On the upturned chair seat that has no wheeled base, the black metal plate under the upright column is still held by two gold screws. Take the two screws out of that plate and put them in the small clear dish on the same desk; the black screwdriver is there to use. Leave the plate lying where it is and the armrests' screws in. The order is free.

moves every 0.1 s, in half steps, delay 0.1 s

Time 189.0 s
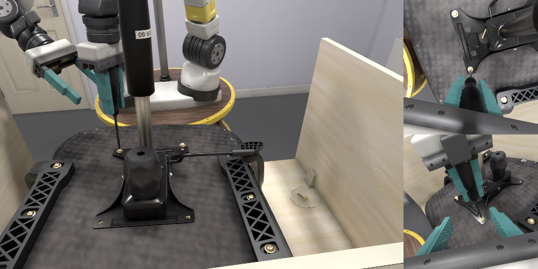C534 R433572399573557463455500411074e398481494 L448576387495600493455491411027e491483467

L501498503494606494500
L501498503494606494500
L501498503494606492500
L501498503494606492500
L501498503494606492500
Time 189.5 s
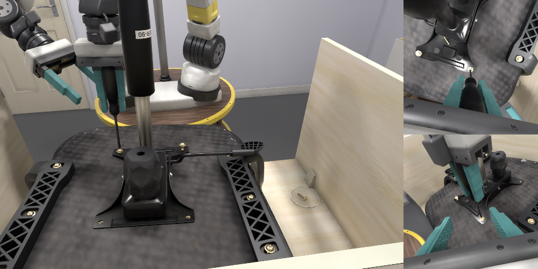C534 R433571399573557463455500411074e398481494 L448576387495600493401494490027e495483465

L501498503494608494500
L501498504496608494500
L501498504494606492500
L501498504494606492500
L501498504494608494500
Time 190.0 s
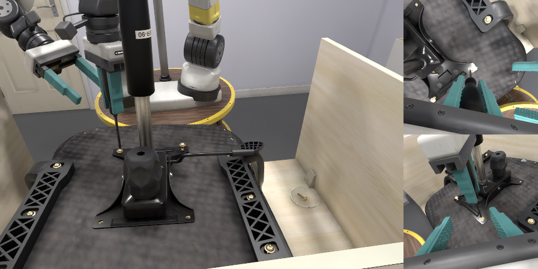C534 R433572399573557463455500411074e398481494 L448576387495600493438502579027e498484463

L501498503494604494500
L501498504496584494500
L501498504497562497500
L501500503498534499500
hold
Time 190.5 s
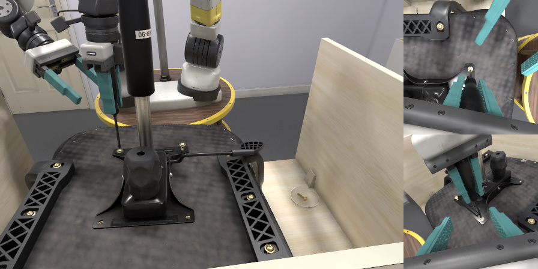C534 R433572399573557463455500411074e398481494 L448576388495600493518508598027e502485461

L501506503
L501510503500496500500
L501506503502478501500
L501502503501454503500
L502502501502424505500
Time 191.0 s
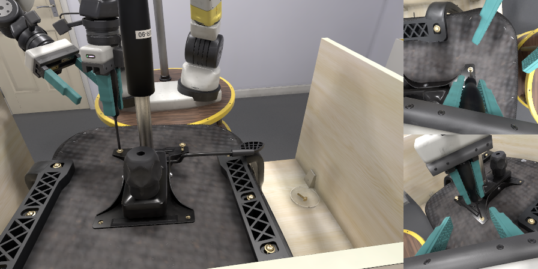C534 R433571399573557463455500411074e398481494 L448577387494600493516507598027e501485461

L502502501506402506500
L503502499506394506500
L504502501506392506500
L504502501504390506500
L504502501504390506500
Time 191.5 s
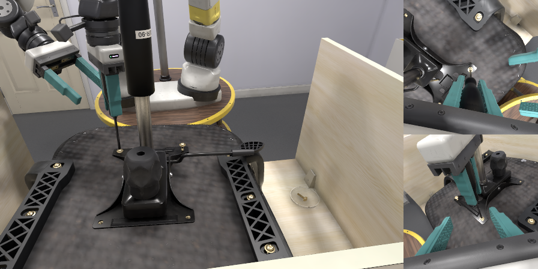C534 R433572399573557463455500411074e398481494 L448577387494600494435501576027e498484462

L504502501506392506500
L504502501506392508500
L504502501506390506500
L502502501504390506500
L503502503504392506500
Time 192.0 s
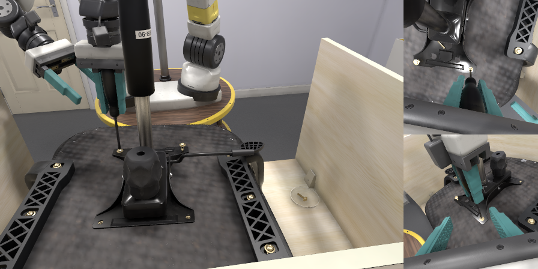C534 R433571399573557463455500411074e398481494 L448577387494600494401493486027e495484464

L503502503504392506500
L503502503506392508500
L501502503506396508500
L501502503504414506500
L501502504503436503500
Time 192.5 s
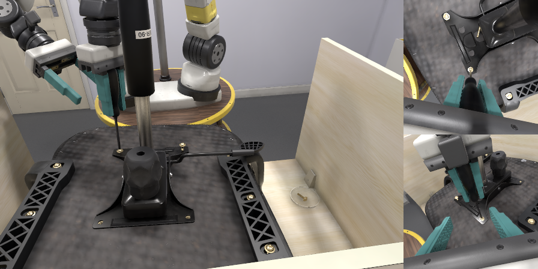C534 R433571399573557463455500411074e398481494 L448577387494600493459492409027e491483466

L501502503501464503500
L501502503
hold
hold
L501496503
L501490503500502500500
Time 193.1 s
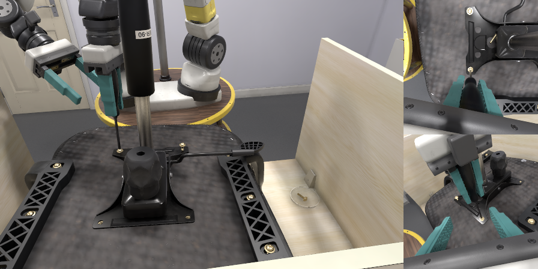C534 R433571399573557463455500411074e398481494 L448577387495600493487493401027e490483467

L501490503498522499500
L501494503497548497500
L504496501496574494500
L502496501496594494500
L502498501496604494500
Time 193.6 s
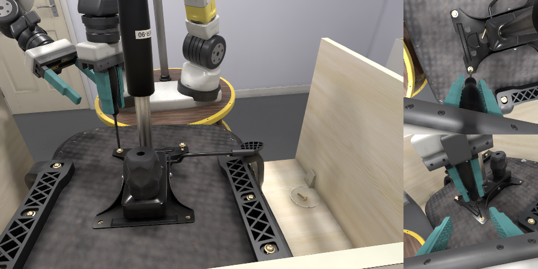C534 R433572399573557463455500411074e398481494 L448576387495600493455492411027e491483467

L502498501494606494500
L501498503494606494500
L501498503494606494500
L501498503494608494500
L501498503494608492500e505502493
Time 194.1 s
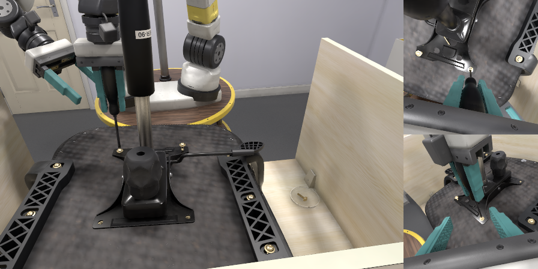C534 R433571399573557463455500411074e398481494 L448576387495600493401494489027e495484465

L501498504494606492500
L501498504494606494500
L503498503494608494500
L501498504494608492500
L501498504494606492500
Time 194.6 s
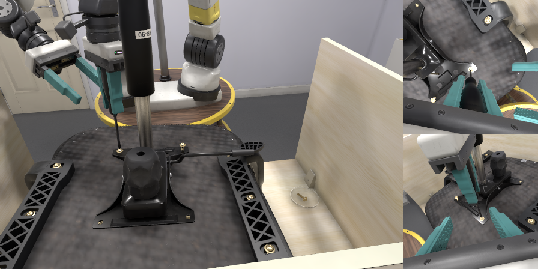C534 R433571399573557463455500411074e398481494 L448576387494600493438502579027e498484463

L501498504494602494500
L501498504495586496500
L501498503497562497500
L501500503499534497500
L501502503
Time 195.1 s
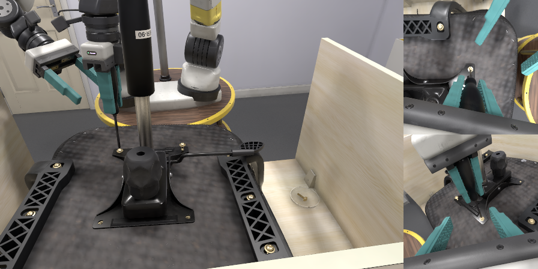C534 R433571399573557463455500411074e398481494 L448576387495600493517508598027e501485461

L501506503
L501508503500496500500
L501506503501476503500
L502502501501452503500
L502502501503424503500
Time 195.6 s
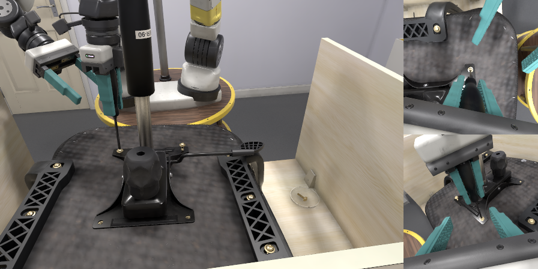C534 R433571399573557463455500411074e398481494 L448577387494600493515507599027e501485461

L502502501504404506500
L504502499506394508500
L504502499506392508500
L504502501504390506500
L502502501505390504500
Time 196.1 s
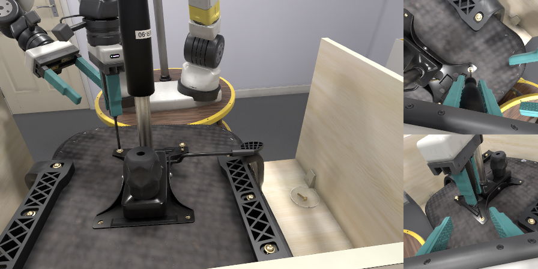C534 R433571399573557463455500411074e398481494 L448577387494600494436501576027e498484462

L504502501504390506500
L504502501506392506500
L504502501504392506500
L504502501504392506500
L503502503504392506500
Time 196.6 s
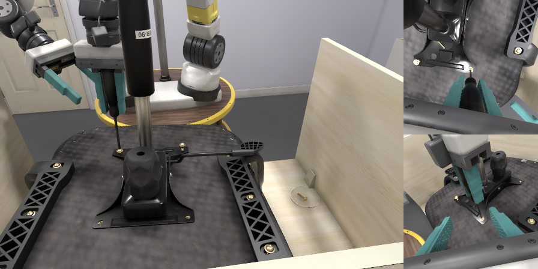C534 R433572399573557463455500411074e398481494 L448577387494600494401494486027e494484464

L503502503506390506500
L501502503506390506500
L501502504504396506500
L501502504502414505500
L501502503502436505500
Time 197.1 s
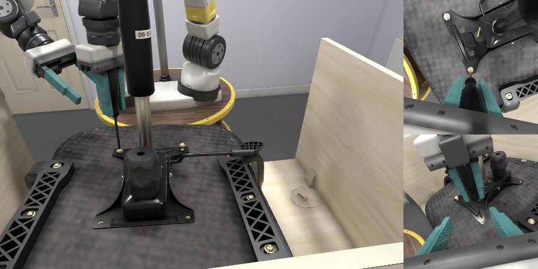C534 R433572399573557463455500411074e398481494 L448577387495600493459492409027e491483466

L501502503503464503500
hold
hold
L501496503
L501490503500502500500
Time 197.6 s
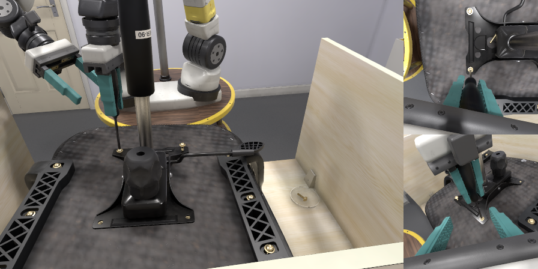C534 R433572399573557463455500411074e398481494 L448577387495600493487493401027e489483467

L501490503498522499500
L501494503496548499500
L503496503495574496500
L504496501494594494500
L502498501494604492500
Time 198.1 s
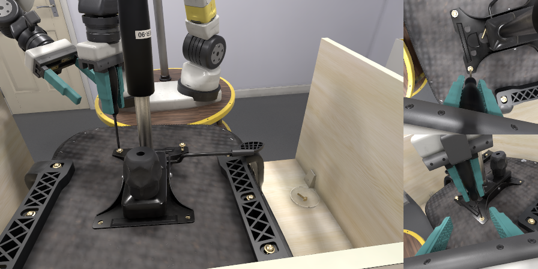C534 R433572399573557463455500411074e398481494 L448576387494600493455491411027e491483467

L499498502494606492500
L501498503496606494500
L501498503496606494500
L501498503494608494500
L501498503494608494500
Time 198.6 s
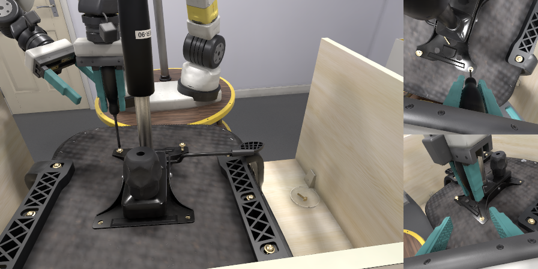C534 R433572399573557463455500411074e398481494 L448576387494600493400494499027e496484464

L501498503494606492500
L501498504494606492500
L501498504494608494500e506502496
L501498504494608494500
L501498504494606494500
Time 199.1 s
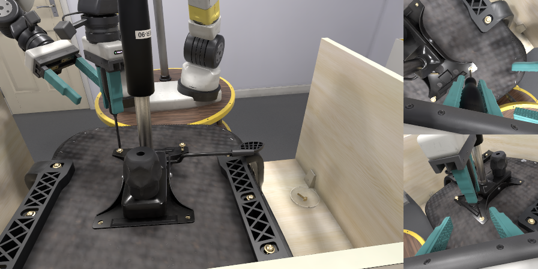C534 R433572399573557463455500411074e398481494 L448576387495600493438502579027e498484463

L501498503494602494500
L501498503496586494500
L501498504497562497500
L501500504499534497500
L503502503498512499500
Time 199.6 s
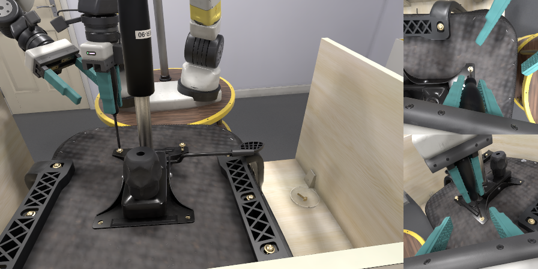C534 R433572399573557463455500411074e398481494 L448576388495600494517507598027e501485461

L502506501
L502508501500496500500
L501506503502476501500
L501502503501452503500
L502502501502424505500
